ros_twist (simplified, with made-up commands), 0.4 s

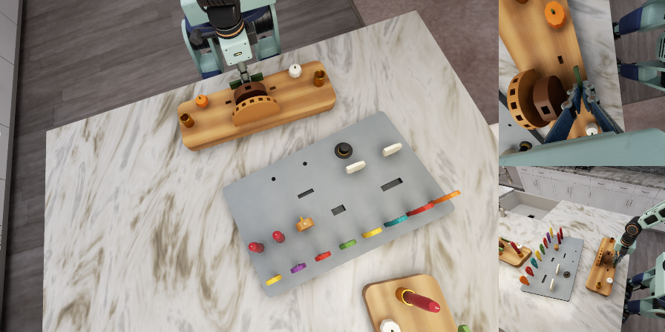R 334 32 73, 0 0 -100, -100 -8 0, 7. Camera 811 76 700, -33 -11 -94, 16 97 -17

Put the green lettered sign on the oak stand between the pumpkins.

twist: {linear: {x: 0.001, y: -0.001, z: -0.025}, angular: {x: 0.00, y: 0.00, z: 0.00}}
gripper: {position: 0.000}
